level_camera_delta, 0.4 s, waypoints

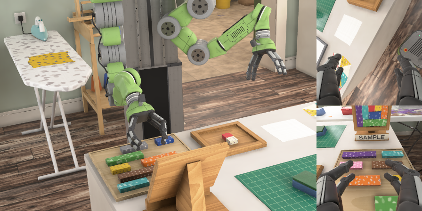R -68 765 1524, 31 58 -75, -93 0 -38, 74, tips 18 -45 147, 18 45 147, -18 45 146, -18 -45 147. L 400 727 1998, 1 88 -48, -73 33 59, 126, tips 18 74 147, 18 -74 147, -18 -74 147, -18 74 147. Base. Camera 857, -2 39 92, 100 6 0

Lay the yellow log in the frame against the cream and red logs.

R395523457498500500500t500500500i500500500m500501501r500499500 L499500500500500500500 B500500500
